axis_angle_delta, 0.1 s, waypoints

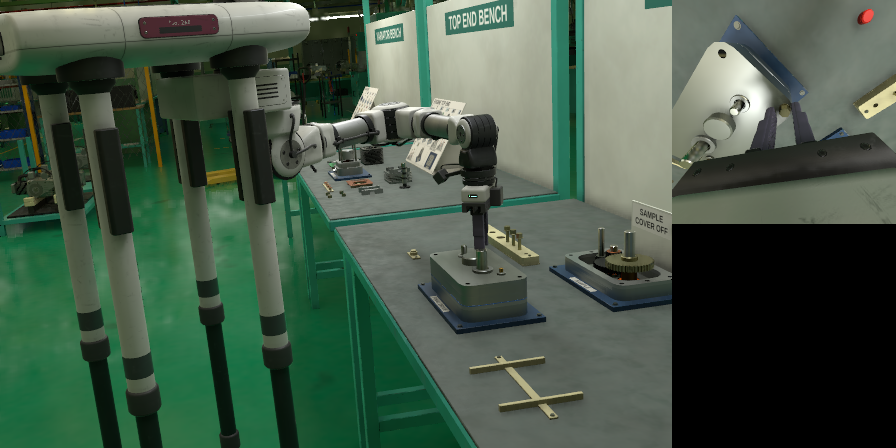R 529 -308 914, 0 0 -100, 84 54 0, 22. Base. Camera -461 -1304 1309, 53 82 -23, 83 -56 -9

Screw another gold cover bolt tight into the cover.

position: 0.0 0.1 1.3; rotation: 0.73 -0.30 0.61 0.2
base: 0.0 0.0 0.0
